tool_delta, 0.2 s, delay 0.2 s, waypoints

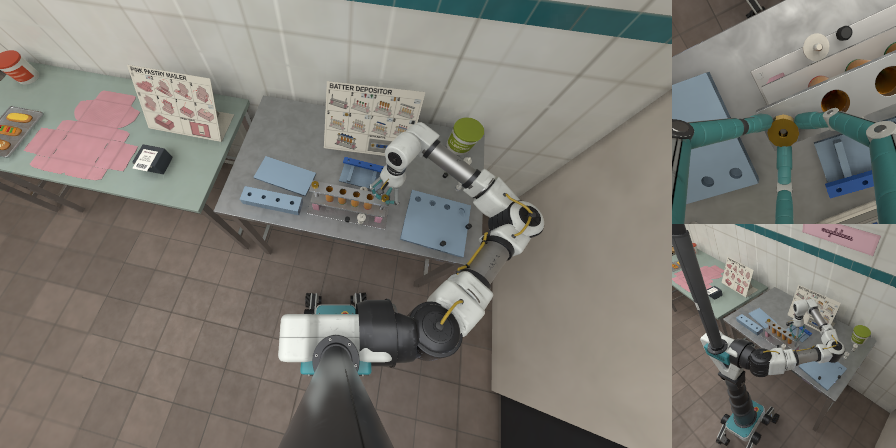R 186 911 463, 0 100 0, -40 0 92, 24, tips 0 -19 198, 16 9 199, -15 9 199. Base. Head 0 69. Camera 1095, 0 93 36, 100 0 0

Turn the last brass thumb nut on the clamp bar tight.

R500500500500500567484t500516495i477488491m521487491 B499500499
